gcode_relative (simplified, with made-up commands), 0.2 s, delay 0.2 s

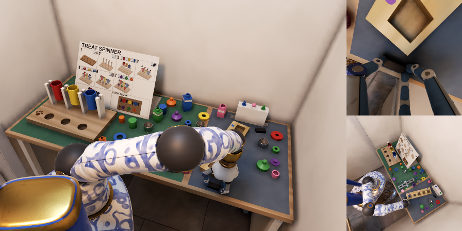R 108 -463 16, 0 -1 -100, -46 -89 1, 33, tips 0 -52 148, 9 7 148, -8 7 148. Base. Camera -406 -178 838, 74 -13 -66, -13 -99 5

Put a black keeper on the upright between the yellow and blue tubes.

G91 G1 X-0.1 Y-0.1 Z5.0 A0.0 B0.0 C0.0 S17.8
